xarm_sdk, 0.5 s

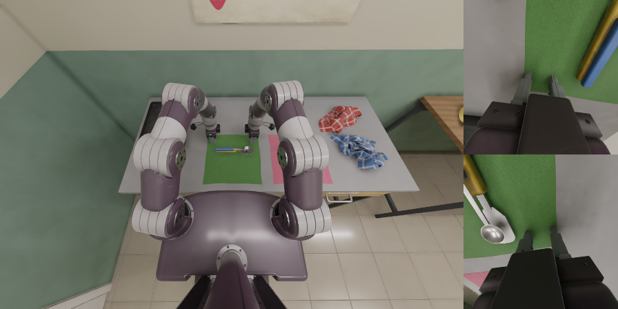R 506 -114 814, 1 0 -100, 100 0 1, 38. L 506 107 813, 1 0 -100, -100 0 -1, 37. Base. Head 0 62. Camera 8 0 1562, 47 0 -88, 0 -100 0
right.set_servo_cartesian([505.5, -114.5, 814.2, 179.7, 0.0, 89.9])
right.set_gripper_position(339)
left.set_servo_cartesian([505.9, 106.5, 813.3, -179.7, -0.3, -90.0])
left.set_gripper_position(334)
base.move(0.0, 0.0, 0.0)
head.move(0.1, 62.1)

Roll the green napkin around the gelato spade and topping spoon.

right.set_servo_cartesian([505.2, -114.5, 812.4, 179.7, 0.0, 89.4])
right.set_gripper_position(318)
left.set_servo_cartesian([505.8, 106.5, 811.6, -179.7, -0.3, -90.5])
left.set_gripper_position(291)
base.move(0.1, 0.1, 0.0)
